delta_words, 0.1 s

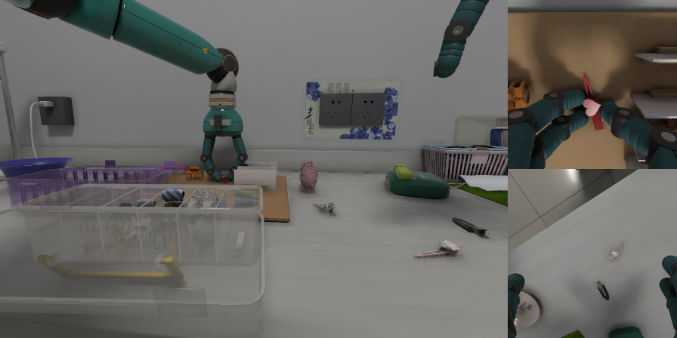R 226 -59 179, 0 100 0, -82 0 57, 126, tips 0 -75 146, 12 74 147, -12 74 147. L -69 108 552, 0 100 0, 99 0 -17, 12, tips 0 15 146, 12 -16 147, -12 -11 148. Base. Head 34 10. Camera 884, 0 17 99, 100 0 0

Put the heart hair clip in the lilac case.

R right 0 L right 2 down 2 near 1 tipaway 0 close 12t500494498i500504499m500506498 B500500500
